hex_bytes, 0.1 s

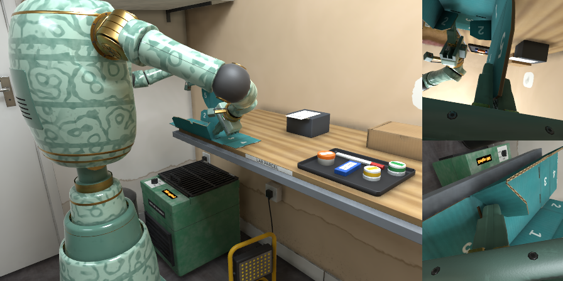R 2 344 1150, -44 66 61, -39 -75 53, 0. L -18 221 1377, 52 50 -70, 81 -4 58, 2. Base. Camera 396, -2 31 95, 100 5 0

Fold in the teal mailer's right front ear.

84E83F852800800800FFC800800800800800800FFF800800800
